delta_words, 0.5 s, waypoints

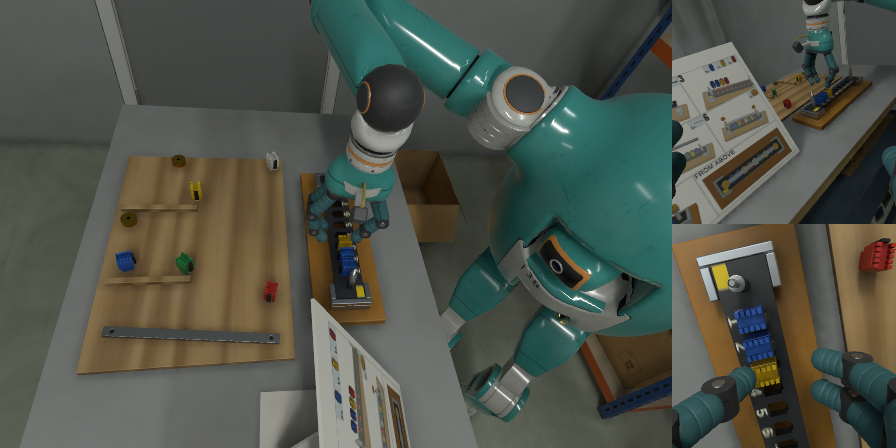R 82 497 385, -8 100 -4, -100 -8 5, 36, tips 0 -27 145, 12 26 147, -12 25 146. L 388 370 41, -80 20 56, 60 28 75, 126, tips 0 75 145, 12 -74 147, -12 -74 147. Base. Camera 1439, 12 78 62, 99 -15 0

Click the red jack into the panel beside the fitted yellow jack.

R left 73 near 52 tipaway 3 ccw 46 tipright 2 open 1t500500500i500500500m500500500 L right 0 B500500500
